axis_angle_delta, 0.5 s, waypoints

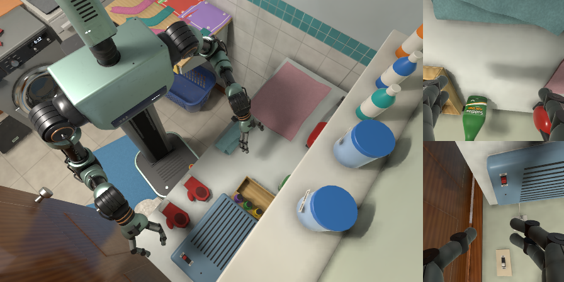R 510 -259 1109, 77 0 -64, 0 100 0, 45, tips 0 -32 145, 12 31 146, -12 30 146. L 417 342 970, 51 6 -86, -19 98 -5, 125, tips 0 72 145, 12 -70 147, -12 -71 146. Base. Camera 616 -87 2033, -28 24 -93, 65 76 0

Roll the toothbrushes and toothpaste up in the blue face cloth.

right position: 0.1 0.0 0.0; gripper: 4.5; thumb: 0.0 0.0 0.0; index: 0.0 0.0 0.0; middle: 0.0 0.1 0.0
left position: -1.2 -0.3 -0.1; rotation: 0.29 0.39 -0.87 9.2; gripper: 11.9; thumb: 0.0 -0.3 0.1; index: 0.0 0.1 -0.1; middle: 0.0 0.3 0.1
base: 0.0 0.0 0.0
